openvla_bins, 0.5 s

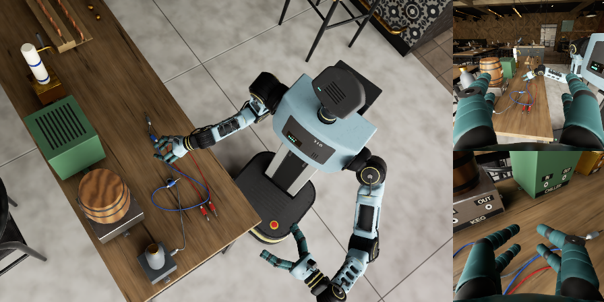R -274 3 1689, -87 23 42, -6 -92 38, 25, tips 19 -21 131, 19 21 131, -19 21 131, -19 -21 131. L 168 284 1299, -66 -70 29, 75 -56 35, 112, tips 19 66 131, 19 -66 131, -19 -66 131, -19 66 131. Base. Camera 1683, 12 -39 -91

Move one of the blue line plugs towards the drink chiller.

145 170 118 137 99 62 58 128 128 128 128 128 128 128 128 128 128 128 128 128 128 128 128 128 128 255 128 128 128 128 128 128 128 128 128 128 128 128 128 128 128
